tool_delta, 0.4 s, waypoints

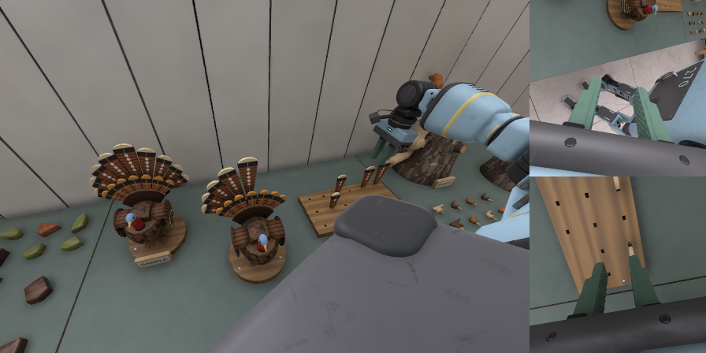R 378 402 544, -14 99 -4, -26 0 97, 26. L -356 172 -60, 54 71 45, 84 -48 -24, 37. Base. Head -40 42. Camera 582, 0 66 75, 100 0 0

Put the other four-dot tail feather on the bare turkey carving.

R437517513500485500500 L500500500500500500500 B500500500
